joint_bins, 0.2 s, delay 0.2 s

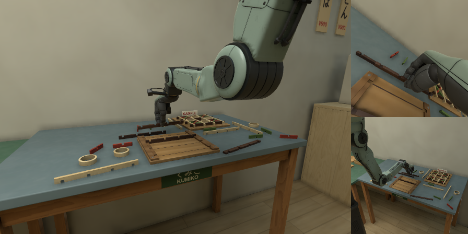R joints -13 14 81 -3 -49 3, 701 149 73, 16 2 -99, 97 18 16, 4, tips 19 44 149, 31 66 151, 8 68 150, -13 50 72. Torso joints 776. Base. Camera -103 214 278, 96 -16 -22, -16 -99 0

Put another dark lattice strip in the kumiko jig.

130 124 129 130 134 126 1 128 128 128 128 128 128 128 128 128 128 128 128 128 128 128 128
